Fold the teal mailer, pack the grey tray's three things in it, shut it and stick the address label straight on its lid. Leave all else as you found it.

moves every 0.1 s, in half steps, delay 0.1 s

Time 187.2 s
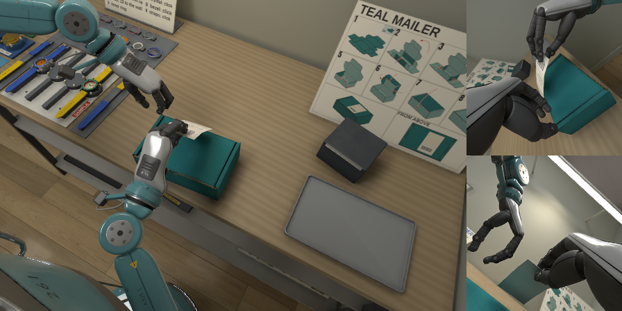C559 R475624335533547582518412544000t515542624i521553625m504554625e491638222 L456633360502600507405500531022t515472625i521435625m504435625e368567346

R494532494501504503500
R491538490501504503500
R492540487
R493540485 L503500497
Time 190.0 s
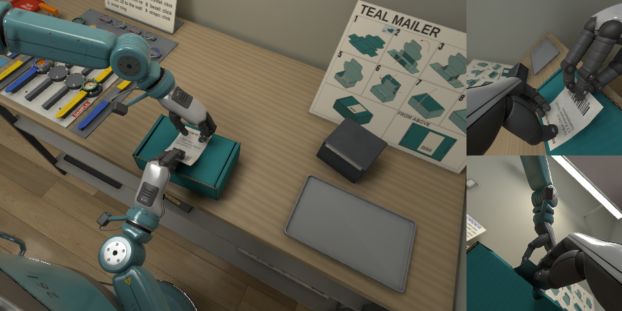C559 R472641329534547581520412543000t515542624i521553625m504554625e490638218 L480642346502600506404500528027t515474624i521431626m504433625e390572344

L487506470
R499502502 L491520482
R501504503 L496526492
L499526497
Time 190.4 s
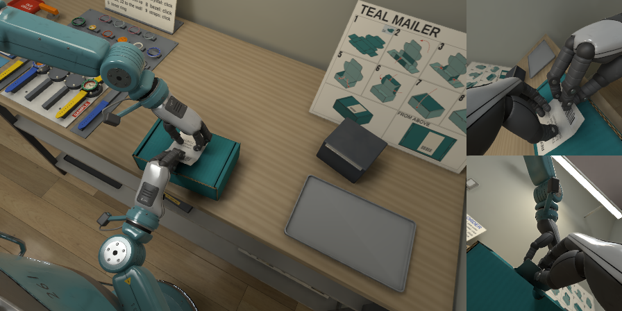C559 R472642330535547581520412543000t515542624i521552625m504554625e490638218 L478643341503600506404501528026t515474625i521433625m504433625e388569345

R502500501 L498528499
R502500501 L498530499t501499500
hold
L496530501
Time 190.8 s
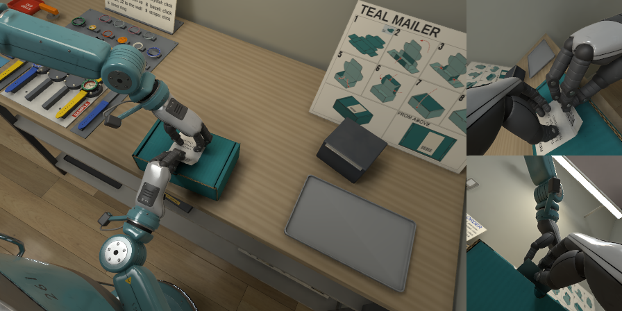C559 R472642330534547581520412543000t515541624i521552625m504553624e491638219 L479644341502600507404500528027t514475624i521434625m504433625e388570345

hold
Lt501497500i500498501
Lt502497500
Rt500505498i500497499m500499499 Li500497501
R501498503t499500500i500499500m500499500 Lt502496500
Rt500499500i500501500m500501500
Rt500498500i500502500m500502500
